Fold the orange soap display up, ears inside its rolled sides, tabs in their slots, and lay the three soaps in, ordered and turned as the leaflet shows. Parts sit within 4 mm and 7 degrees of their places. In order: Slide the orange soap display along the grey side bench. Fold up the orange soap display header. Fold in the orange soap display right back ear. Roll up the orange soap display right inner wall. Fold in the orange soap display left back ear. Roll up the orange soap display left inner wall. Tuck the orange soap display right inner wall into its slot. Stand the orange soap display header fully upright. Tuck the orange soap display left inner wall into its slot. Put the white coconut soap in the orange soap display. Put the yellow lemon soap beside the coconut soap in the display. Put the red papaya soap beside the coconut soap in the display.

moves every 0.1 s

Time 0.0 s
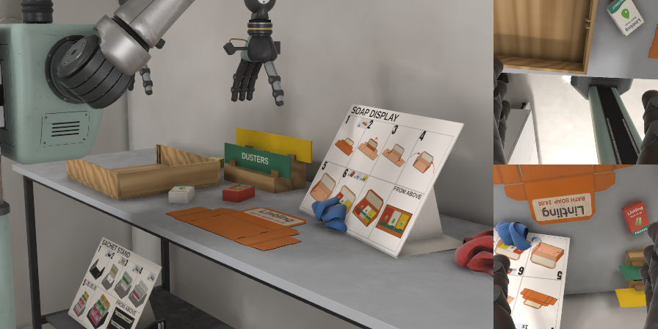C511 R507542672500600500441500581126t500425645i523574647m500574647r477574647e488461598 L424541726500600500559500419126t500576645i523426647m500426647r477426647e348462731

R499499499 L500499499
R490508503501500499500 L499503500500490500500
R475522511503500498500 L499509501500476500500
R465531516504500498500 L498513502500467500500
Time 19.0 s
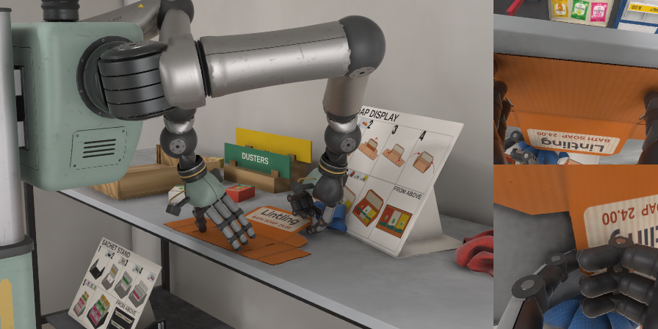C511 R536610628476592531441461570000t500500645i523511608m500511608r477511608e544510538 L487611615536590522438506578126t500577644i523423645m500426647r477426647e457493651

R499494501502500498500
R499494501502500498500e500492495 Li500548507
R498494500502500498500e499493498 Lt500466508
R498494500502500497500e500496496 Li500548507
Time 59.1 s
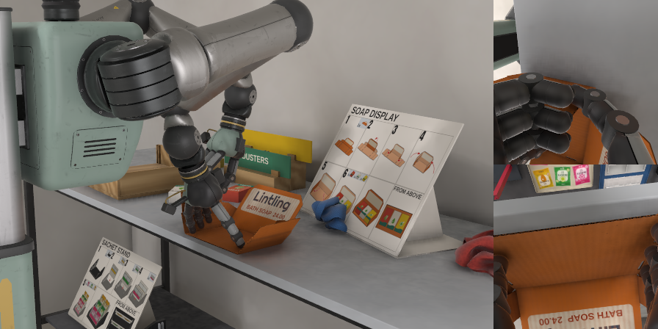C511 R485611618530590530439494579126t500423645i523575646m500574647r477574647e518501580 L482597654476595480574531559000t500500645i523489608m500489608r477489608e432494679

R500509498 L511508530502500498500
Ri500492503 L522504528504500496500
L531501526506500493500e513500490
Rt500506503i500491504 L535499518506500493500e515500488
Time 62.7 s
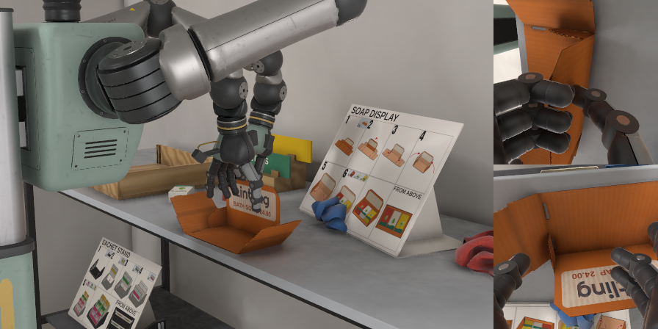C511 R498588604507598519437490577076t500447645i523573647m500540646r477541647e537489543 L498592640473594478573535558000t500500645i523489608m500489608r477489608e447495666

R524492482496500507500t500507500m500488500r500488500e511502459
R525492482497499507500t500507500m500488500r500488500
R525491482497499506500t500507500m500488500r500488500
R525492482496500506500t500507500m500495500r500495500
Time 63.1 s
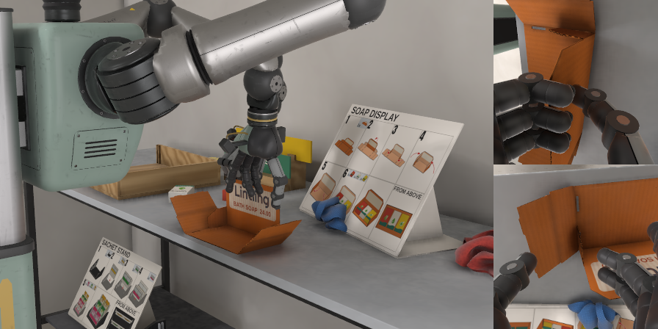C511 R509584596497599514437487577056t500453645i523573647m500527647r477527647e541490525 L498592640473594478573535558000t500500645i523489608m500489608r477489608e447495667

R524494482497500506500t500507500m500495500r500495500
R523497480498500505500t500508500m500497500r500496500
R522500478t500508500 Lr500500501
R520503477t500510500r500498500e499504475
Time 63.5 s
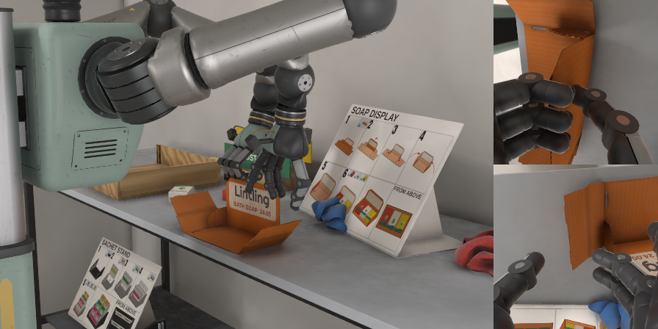C511 R518583588491599512438485577046t500460645i523573647m500524647r477524647e542494511 L498592640473594478573535558000t500500645i523489608m500489608r477489608e447495667

R518508477t500511500
R514517481t500512500
R509526487t500508498i500495501m500496499r500496499
R503532495500500500500t500502500i500500499m500500501r500500499
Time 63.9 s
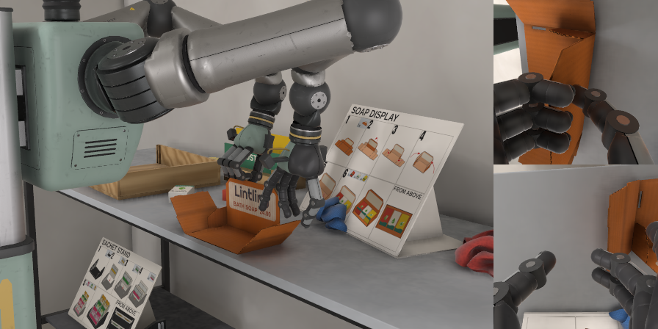C511 R525592580491599511438485577032t500472645i523571648m500522646r477522646e543499502 L498592640473594478573535558000t500500645i523489608m500489608r477489608e447495667

R496532504502500501500t500502499i500498499m500501500r500501500
R489522513504500503500t500503500i500496499m500502500r500502500
R484507520506500505500i500492500e503506507 Li500501500
R480494524506500505500i500490500
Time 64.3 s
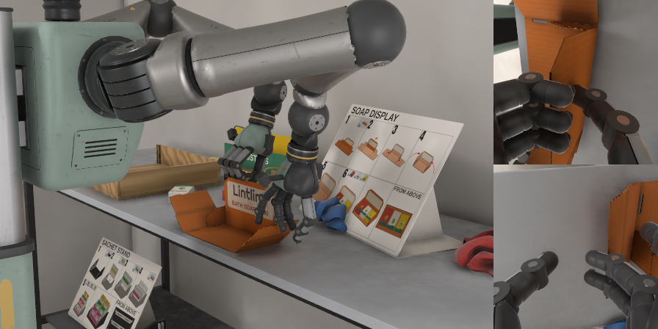C511 R522599584487598517439478576026t500474645i523567647m500517645r477514643e544504504 L498592640473594478573535558000t500501646i523489608m500489608r477489608e447495667

R478488526i500489500m500506502 Lt500499499
R478490526498499499500i500489499 Lm500500501
R479493525495499496500i500489499
R480498523493500495500i500489500r500501501
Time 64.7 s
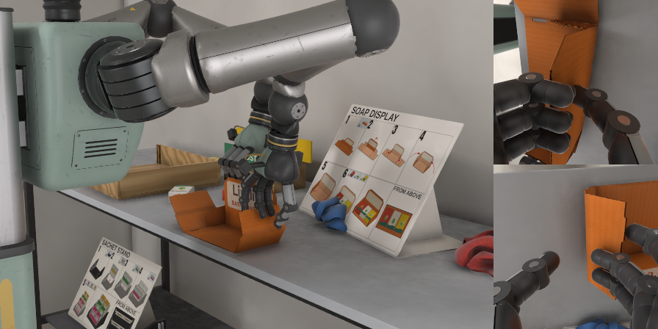C511 R512595596488598515438480576030t500475645i523552646m500523646r477523646e545501517 L498592640473594478573535558000t500501645i523489608m500489608r477489608e447495666

R482502521493500494500i500489500e493488554 Lt500498499
R485506519492500494500t500501500i500498500e490490554
R487509515492500494500t500514496i500492501m500494499r500495499 Li500500501
R491515511493500494500t500525490i500485500m500489497r500491497
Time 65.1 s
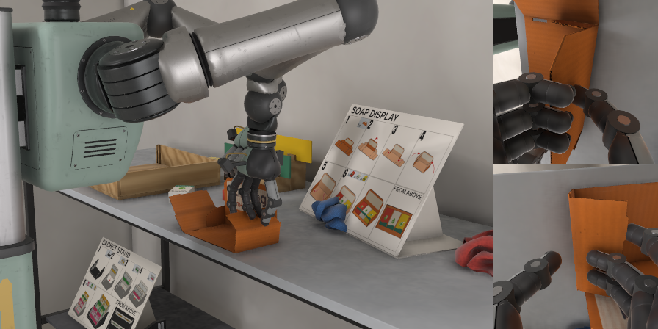C511 R506598604497600505437494578018t500480644i523550647m500516644r477516644e541497539 L498592640473594478573535559000t500501645i523489608m500489608r477489608e447495666

R495519506494500495500t500530485i500478499m500487496r500489496
R498519501t500520490i500482499m500493498r500494498 Lt500497499
R500517498t500481507i500482500m500514505r500513505
R502515495i500484500m500517507r500517507
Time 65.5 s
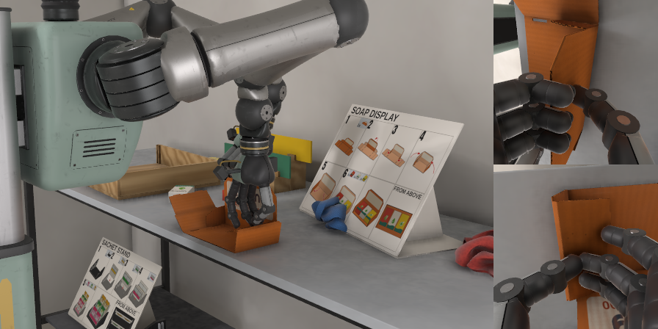C511 R505602605500600502437499578000t500497635i523529646m500511641r477510641e539498548 L498592640473594478573534559000t500501645i523489608m500489608r477489608e447495666

Rt500476510i500488501m500517507r500520508
R503514495t500472511i500496500m500516505r500519505
Rt500467512m500511503r500509502
R503512495t500464513m500501500r500498499 Lt500497498
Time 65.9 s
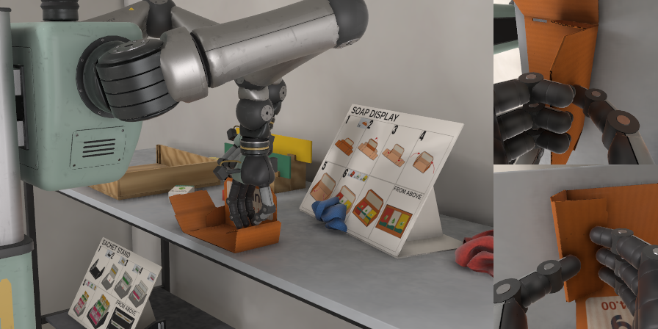C511 R504602606500600501437499578016t500495635i523522646m500529648r477530648e539499548 L498592640473594478573535559000t500501645i523489608m500489608r477489608e448496666

R503506495t500456512i500505500m500500499r500497498
R504500496497500499500t500447511i500510501m500502499r500500499 Lm500499501
R504497496494501496500t500443507i500511500r500504499 Lt500497498
R502498496492501494500t500446503i500507501m500504500e487491523
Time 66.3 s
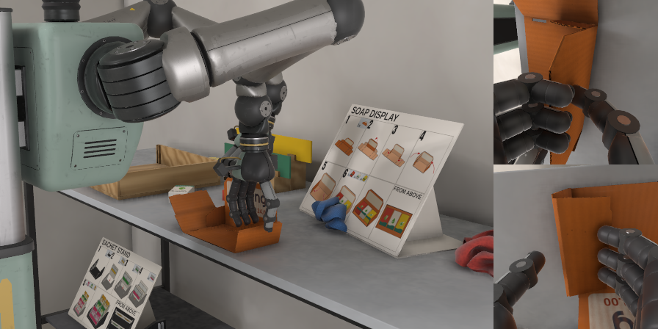C511 R505600605503600496438505578060t500452647i523530647m500530647r477530647e537497550 L498592640473594478573535559000t500500645i523488608m500488608r477488608e447495666

R499496500494500495500t500496499i500502500e486487521 Lt500497499
R498495501496500496500t500519499e489488514 Li500501500m500500501
Rt500526500e494494507
Rt500519499
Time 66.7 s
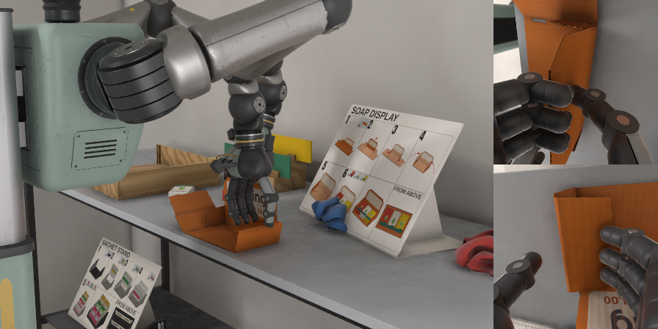C511 R505599605508599491438512578053t500460646i523531647m500531647r477531646e532493557 L498592640473594478573535559000t500499645i523488608m500488608r477488608e447495666

hold
Lm500501501
Lr500501502
hold
Lt500498499
hold
Lr500501501
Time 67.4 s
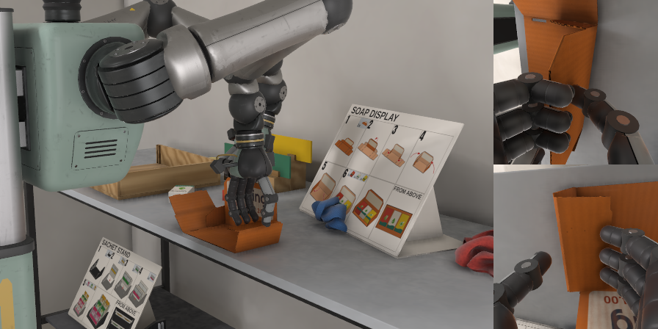C511 R505599605508599491438512578046t500467645i523531647m500531647r477531646e532492557 L498592640473594478573535559000t500499645i523489608m500489608r477489608e447495666

R498500500
Lt500499500
Li500502500r500502501
Rm500501499
hold
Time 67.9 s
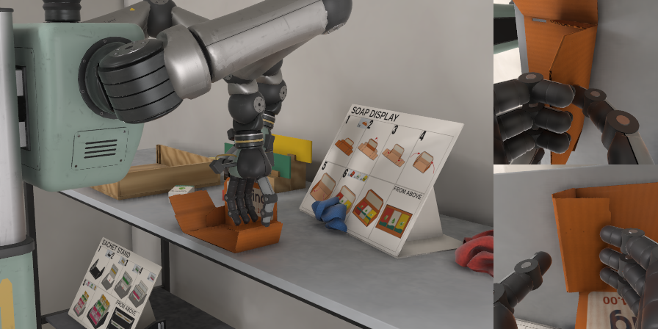C511 R505599605508599491438512578046t500467645i523531647m500531647r477531646e532493557 L498592640473594478573535558000t500500645i523489608m500489608r477489608e447495666

R500501499504499504500 Li500501500r500501501
R501504497510499508500m500500501 Lt500498499
R503505496513500510500
R502506496513501511500
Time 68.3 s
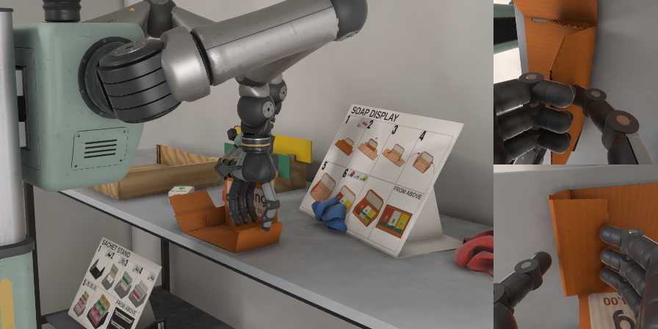C511 R505600605498600503437496578047t500467645i523531647m500532647r477531646e539496545 L498592640473594478573535559000t500500645i523489608m500489608r477489608e447495666

R501505498512500510500m500499500
R500505499512500509500
R499503499508500506500r500499500
R499501499
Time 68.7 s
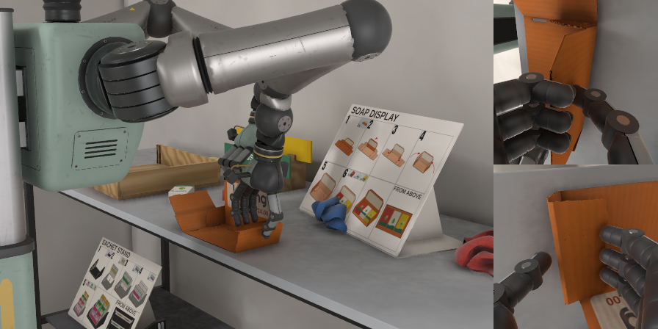C511 R505602604485597519439476576046t500467645i523531647m500531647r477531646e544503529 L498592640473594478573535559000t500500645i523489608m500489608r477489608e447495667

hold
Lm500500501
Ri500499500m500499500 Lr500500501
R499499501t500504500i500496500m500496500r500496500 Li500501500
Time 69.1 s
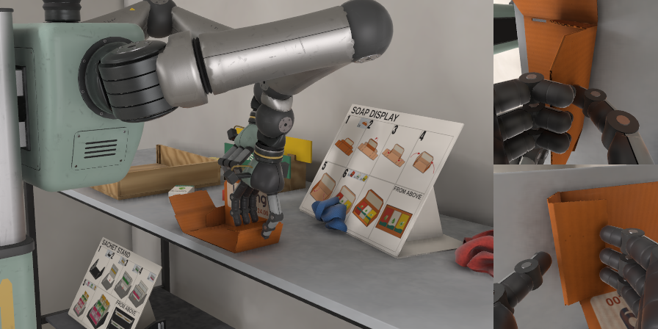C511 R505602604485597519439476576046t500467645i523531647m500531647r477531646e544503529 L498592640473594478573535558000t500500645i523489608m500489608r477489608e447495666

R498499502t500505500i500495500m500495500r500495500 Li500499500
R497499503t500505500i500495500m500495500 Li500499500
R497499503t500505500i500495500m500495500r500495500 Li500499500
R497499503t500501500i500495500m500496500r500495500 Li500501500m500500501
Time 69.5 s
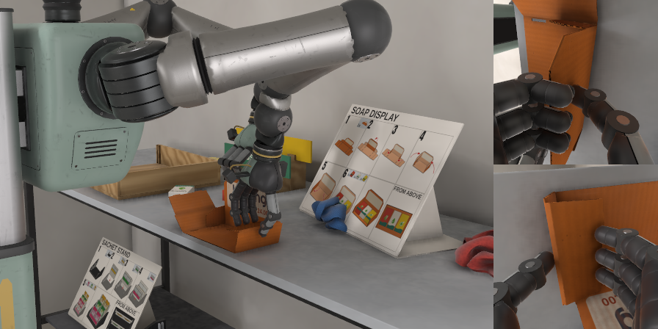C511 R505602605485597519439476576038t500471645i523526647m500527647r477527646e544503530 L498592640473594478573535558000t500500645i523489608m500489608r477489608e447495666

R497500503t500509498i500496499m500495499r500497499 Li500501500
R497500503t500520493i500492497m500491497r500492498
R497500503499500499500t500527489i500489496m500488495r500489496
R497501502497500497500t500518493i500492498m500492497r500493498e496493516
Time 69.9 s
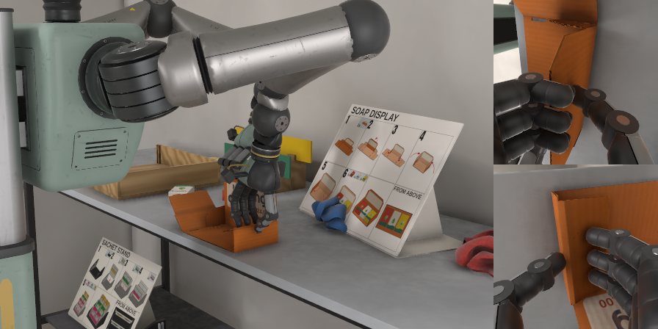C511 R504603606486598517439478576015t500484641i523517644m500517644r477517644e544503532 L498592640473594478573535559000t500500645i523489608m500489608r477489608e447495667

R497501503495500495500t500512496i500494499m500494499r500494499 Lt500499499r500501501
R498501504493500494500t500504500i500498501m500499502r500499501
R498502503492500493500t500500501i500501501m500501502r500502502 Li500500501
R498503503492500493500t500498502i500503502m500502502r500504502
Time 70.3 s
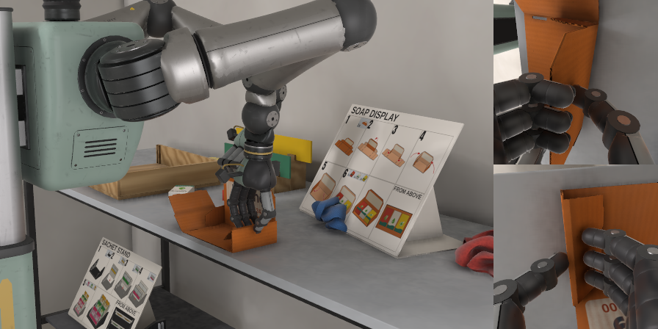C511 R504603606495600507438492578013t500485642i523515644m500515645r477516645e541499543 L498592640473594478573535558000t500500645i523489608m500489608r477489608e447495667

R499505502493500495500t500496502i500504502m500503501r500504502
R500505500495500496500t500496502r500504501
R500504499t500499501i500501500m500500501r500501500
R500502498499500499500t500499500
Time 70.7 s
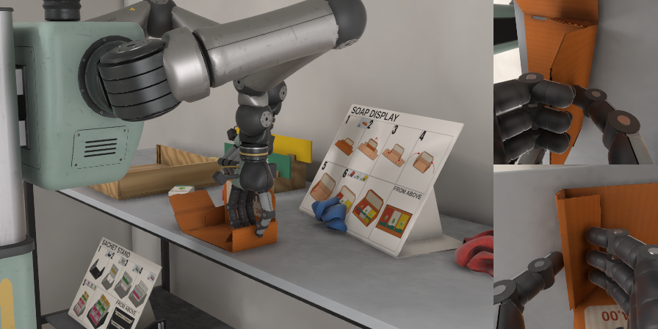C511 R504605606499600501438499578019t500481644i523518646m500517646r477519646e538499550 L498592640473594478573535558000t500500645i523489608m500489608r477489608e447495666

Rt500499500m500500501
hold
R499500500t500496501i500503501m500505500r500503501 Lt500498500
Rt500495501i500505501m500507500r500504501 Lm500501501
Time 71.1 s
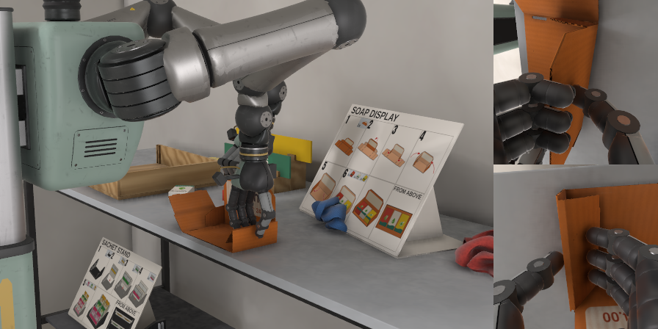C511 R504605606500600500438499578022t500479644i523519646m500519647r477520646e538499551 L498592640473594478573535558000t500500645i523489608m500489608r477489608e447495666

Rm500507500r500504501
hold
Ri500502500m500501500
R499501499t500504500i500501500m500496500r500496500
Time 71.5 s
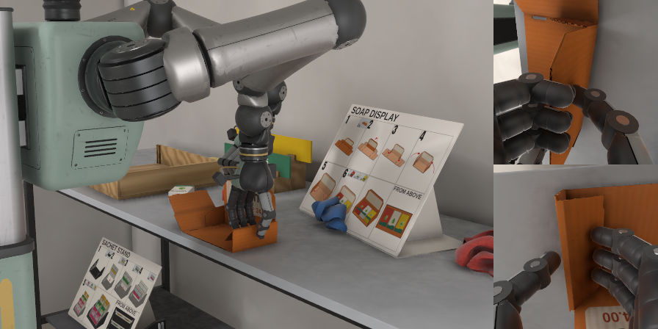C511 R504605606500600500438499578031t500476645i523523647m500525647r477522647e538499551 L498592640473594478573535558000t500500645i523489608m500489608r477489608e447495666

R499503498500501500500t500505500m500495500r500495500 Li500499501
R499504497m500495500r500499500
R499503498t500505500m500495500r500501500
R499502499t500505500m500495500
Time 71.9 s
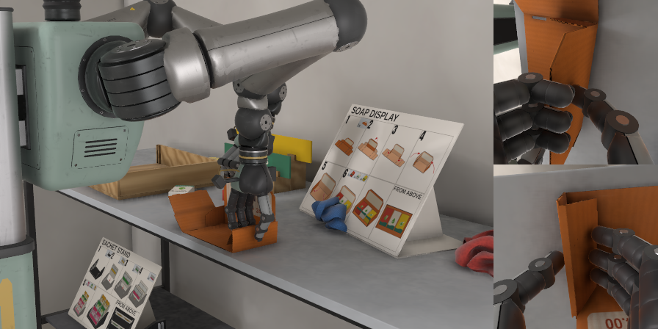C511 R503607606499600500438499579021t500481645i523523647m500520647r477521647e538500550 L498592640473594478573535558000t500500645i523489608m500489608r477489608e447495667

R499503499t500505500m500501500
R500503499t500505500m500501500r500501500 Lt500499499i500500501
Rt500502500
R500501499t500510496i500494499m500491498r500493498 Lr500502501
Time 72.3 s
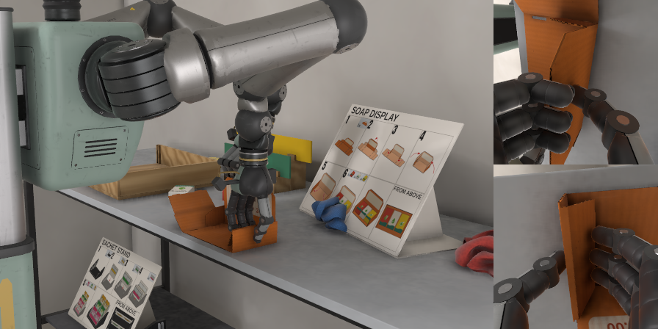C511 R504608605499600500438499579018t500485645i523523647m500521647r477522647e538501551 L498592640473594478573535558000t500500645i523489608m500489608r477489608e447495667

Rt500521489i500487496m500484495r500486496
Rt500529482i500482494m500479492r500482493
Rt500526484i500487495r500486495
R499499500t500526484i500490496m500483493r500487495 Lt500498499r500501501
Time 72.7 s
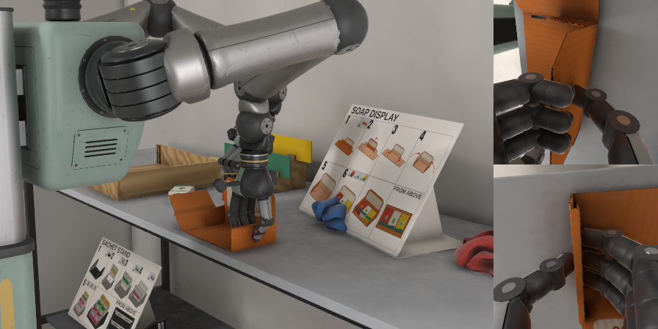C511 R504608605499600500438500579001t500493641i523512643m500511644r477511643e538501550 L498592640473594478573535558000t500500645i523489608m500489608r477489608e447495667

Rt500523487i500493498m500486495r500491497
Rt500522487
hold
Ri500492497
Rt500523486i500491497m500485494r500490496
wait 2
Rt500512494i500496498m500492497r500495498 Lm500500501
Rt500501500i500500499m500501500r500501500
R499499501t500499500i500501500
Ri500501500m500501500r500501500 Lr500500501
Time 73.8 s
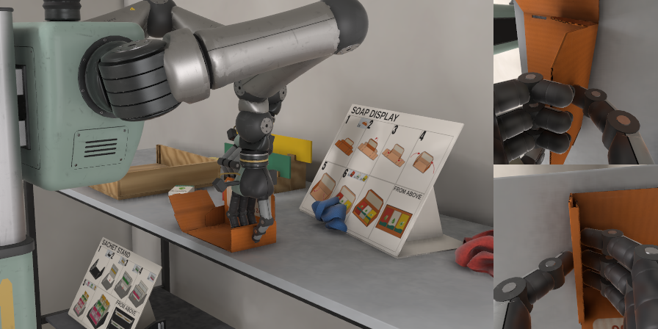C511 R504608605499600500438499579004t500491643i523513644m500512645r477512644e538501550 L498592640473594478573535558000t500500645i523489608m500489608r477489608e447495667

Rt500500499i500501500m500501500r500501500 Lt500497499
Rt500500499i500502500m500501500r500501500
Rt500496499i500506500m500505500r500505500
Rt500488500i500510501m500510500r500509501
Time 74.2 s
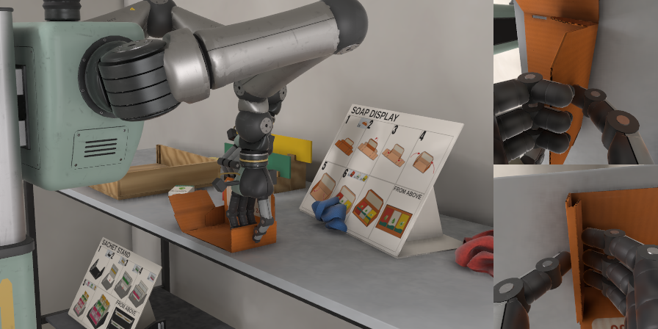C511 R504608605499600500438499579008t500488643i523515644m500514646r477514644e538501550 L498592640473594478573535558000t500500645i523489608m500489608r477489608e447495667

Rt500485501i500510502m500511500r500512502 Li500501501
Rt500487502i500507502m500510501 Lt500498499
Rt500494502i500503502m500504501r500507502
Rm500500501r500502501
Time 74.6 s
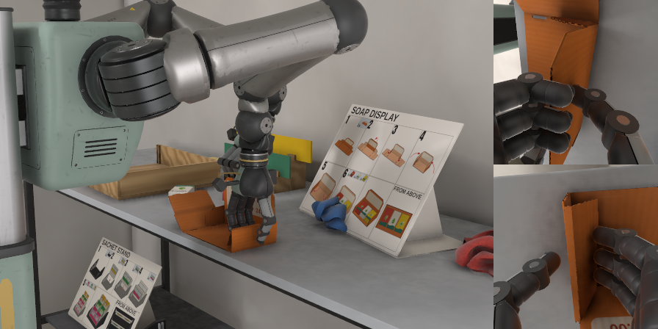C511 R504608605499600500438499579032t500475644i523525646m500525646r477525646e538501550 L498592640473594478573535559000t500500645i523489608m500489608r477489608e447495667

Rr500500501 Lr500501501
Rm500498500r500498500
R500493500m500498500r500497500
R500482499500501499500
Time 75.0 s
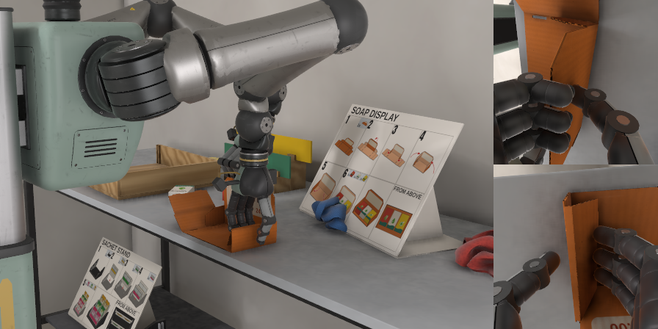C511 R504607605499600500438499579031t500475645i523525647m500524647r477525647e538500550 L498592640473594478573535559000t500500645i523489608m500489608r477489608e447495666

R500475498m500498500
R501475496500501500500e498483490
R504482493i500499500
R507491489i500498500
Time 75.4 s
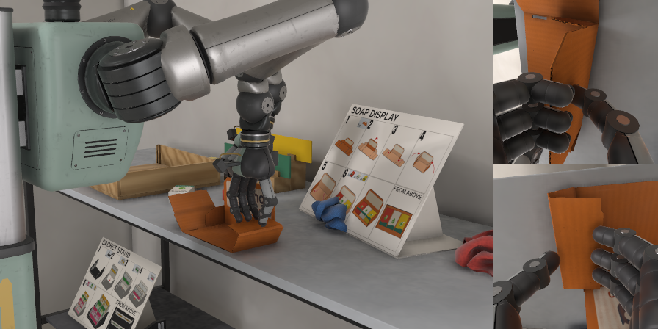C511 R505597603500600501440500580030t500475645i523524647m500523647r477523647e538494545 L498592640473594478573535558000t500500645i523489608m500489608r477489608e447495666

R508499490
R504505495i500499500
R500508499 Lm500501501
R499509500
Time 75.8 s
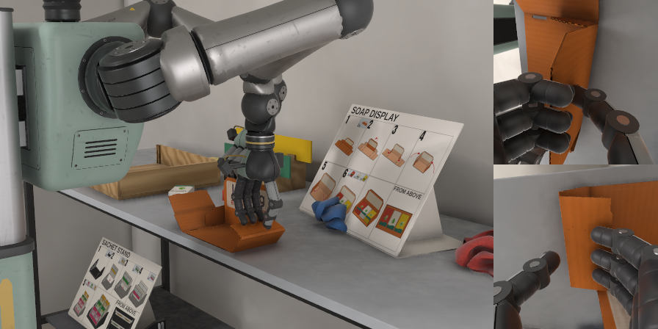C511 R507598601500600501440499580029t500475645i523523647m500523647r477523647e539495543 L498592640473594478573535559000t500500645i523489608m500489608r477489608e447495667

R499507499 Li500501500
Rm500501500
Lt500498499
Ri500502501m500502501 Li500501500
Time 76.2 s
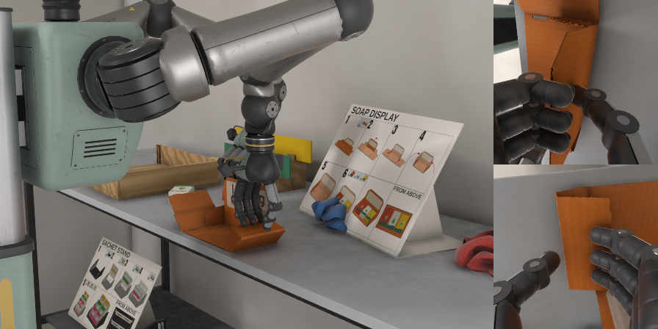C511 R507600601500600501440499580028t500475645i523522646m500521646r477522646e539495543 L498592640473594478573535558000t500500645i523489608m500489608r477489608e447495666

hold
R501504497503500504500m500503501r500502501
R502503495512500510500
R503504493520500515500i500503501
